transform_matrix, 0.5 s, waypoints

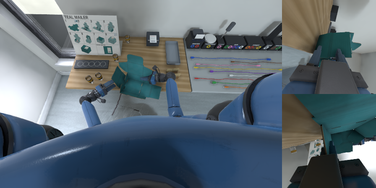R 512 -70 834, 35 82 -45, -89 44 10, 7. L 478 158 854, 55 -83 -11, 6 -9 99, 49. Base. Camera 86 -7 1562, 37 -5 -93, -12 -99 0
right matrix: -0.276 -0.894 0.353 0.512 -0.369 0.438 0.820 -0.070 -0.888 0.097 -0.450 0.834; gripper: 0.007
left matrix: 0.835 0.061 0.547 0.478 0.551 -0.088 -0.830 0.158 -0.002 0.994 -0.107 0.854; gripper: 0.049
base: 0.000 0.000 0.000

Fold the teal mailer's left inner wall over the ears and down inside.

right matrix: -0.330 -0.753 0.569 0.488 -0.315 0.656 0.686 -0.065 -0.890 0.047 -0.454 0.832; gripper: 0.000
left matrix: 0.680 0.053 0.731 0.488 0.733 -0.053 -0.678 0.122 0.002 0.997 -0.075 0.861; gripper: 0.055
base: -0.001 0.000 0.000
